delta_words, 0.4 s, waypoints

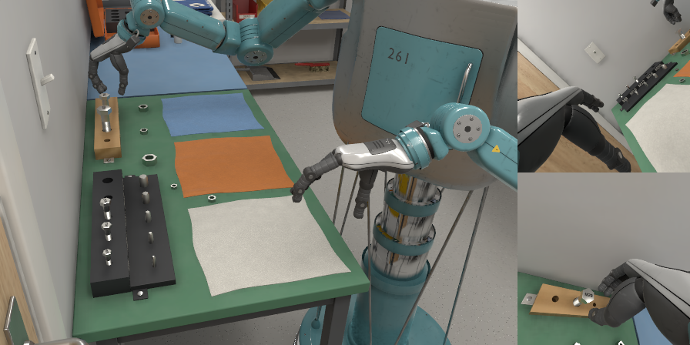R -338 469 1106, 0 100 0, -97 0 23, 35, tips 15 22 124, 21 72 125, 4 72 125. L 128 447 632, -41 91 -6, 90 42 15, 96, tips 15 12 123, 21 -106 124, 4 -106 125. Base. Camera 1430, 2 53 85, 100 -4 0

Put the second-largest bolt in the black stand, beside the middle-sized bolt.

R left 39 down 10 away 89 cw 2 open 1t500500500i500500500m500500500 L right 0
